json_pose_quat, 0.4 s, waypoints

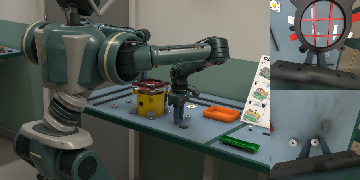R 399 -217 14, 0 0 -100, -98 -17 0, 32. L 444 21 126, 0 1 -100, -96 29 0, 15. Base. Camera -1089 -1207 659, 74 61 -28, 64 -77 1
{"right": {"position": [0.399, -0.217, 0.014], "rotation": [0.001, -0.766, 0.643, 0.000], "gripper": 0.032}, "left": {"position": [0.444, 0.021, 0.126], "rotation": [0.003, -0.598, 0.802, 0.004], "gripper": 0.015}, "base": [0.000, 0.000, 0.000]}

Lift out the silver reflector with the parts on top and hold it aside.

{"left": {"position": [0.445, 0.022, 0.153], "rotation": [0.002, -0.592, 0.806, 0.003], "gripper": 0.000}}
